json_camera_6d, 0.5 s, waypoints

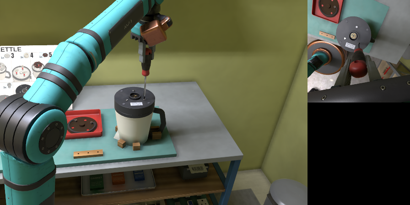R -24 -155 1015, -6 84 54, 72 -34 61, 31. Base. Camera 811, 7 -84 -54
{"arm": {"position": [-0.024, -0.155, 1.015], "rotation": [-0.693, -0.430, 0.578, 0.718, -0.340, 0.607], "gripper": 0.031}, "base": [0.000, 0.000, 0.000]}

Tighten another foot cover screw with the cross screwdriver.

{"arm": {"position": [-0.024, -0.163, 1.011], "rotation": [-0.449, -0.509, 0.734, 0.891, -0.194, 0.411], "gripper": 0.022}, "base": [0.000, 0.000, 0.000]}
